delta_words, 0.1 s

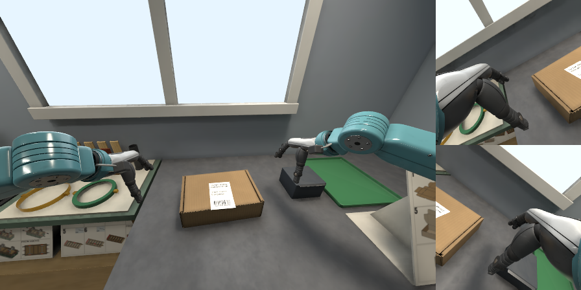R 231 296 395, -19 98 10, -15 -13 98, 96, tips 15 -12 123, 22 105 124, 4 107 125. L -213 294 322, 24 96 17, 15 14 -98, 96, tips 15 12 123, 21 -102 125, 4 -106 125. Base. Head 0 29. Camera 1257, 0 48 88, 100 0 0

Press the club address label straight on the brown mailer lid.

done
